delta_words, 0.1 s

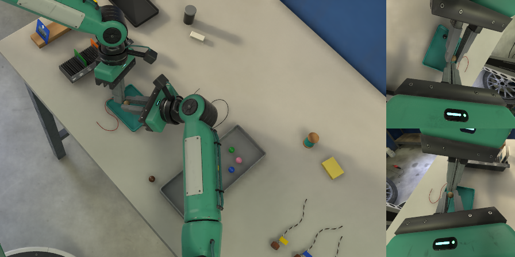R -23 1056 525, -77 55 33, 38 -2 92, 15. L -48 1054 542, 11 92 -37, -44 -29 -85, 1. Camera 1099, 12 91 40, 99 -13 0

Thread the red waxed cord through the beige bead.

R right 1 down 15 away 3 tipaway 0 close 6 L right 2 down 14 away 4 ccw 1 tipleft 1 open 4
